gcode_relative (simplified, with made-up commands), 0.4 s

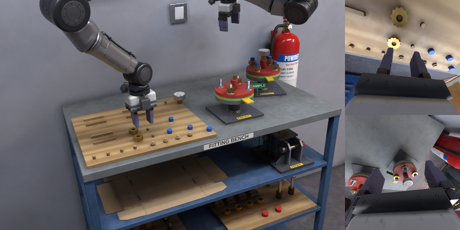R 417 -242 291, 10 -13 -99, 43 -89 16, 94. L 109 322 83, -1 0 -100, 3 -100 0, 41. Base. Camera -942 685 609, 83 -37 -42, -44 -90 -6

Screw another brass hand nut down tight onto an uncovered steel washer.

T2 G91 G1 X0.7 Y20.1 Z-29.8 A0.2 B-0.1 C7.0 S41.2
